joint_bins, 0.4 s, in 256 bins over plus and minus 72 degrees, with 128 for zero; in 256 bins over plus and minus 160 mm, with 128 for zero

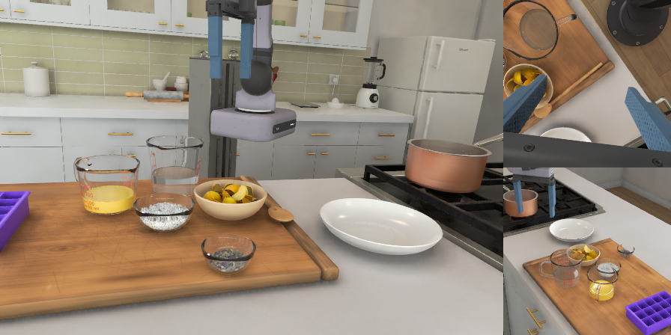R joints 72 8 87 2 84 -71, 187 -364 273, 4 -1 -100, 2 100 -1, 108. Torso joints 847. Camera 630 -1089 303, -44 85 -27, 88 48 6

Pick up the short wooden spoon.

136 121 156 148 96 125 163 128
